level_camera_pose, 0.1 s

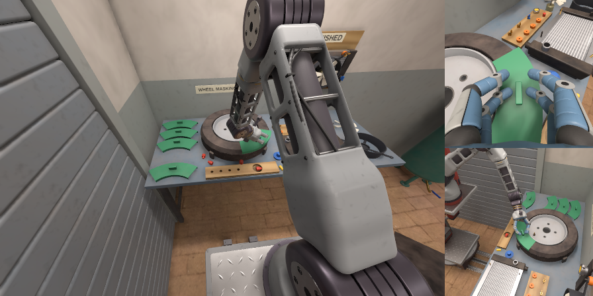R 208 546 620, 57 64 51, 67 0 -75, 30, tips 18 -23 147, 18 23 147, -18 20 147, -18 -20 146. Base. Camera 681, 0 72 69, 100 0 0
R552637405557564551567500425030t500500500i500500500m500500500r500500500 B500500500

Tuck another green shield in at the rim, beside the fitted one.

R551632405557564551567500425035t500496500i500504500m500507500r500492500
